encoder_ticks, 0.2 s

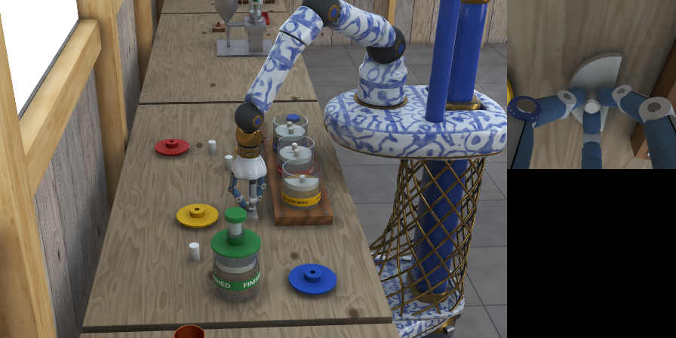R joints -42 56 -5 87 7 37 -127, 467 330 811, 0 0 -100, -95 32 0, 13, tips 0 -15 147, 13 8 147, -12 7 147. Torso joints 577. Base. Camera 528 1893 1749, -4 -88 -47, -100 5 0
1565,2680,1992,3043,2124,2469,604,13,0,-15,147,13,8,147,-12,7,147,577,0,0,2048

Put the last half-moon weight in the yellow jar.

1565,2669,1991,3047,2122,2477,606,0,0,-2,140,-3,-2,137,5,-3,136,577,0,0,2048
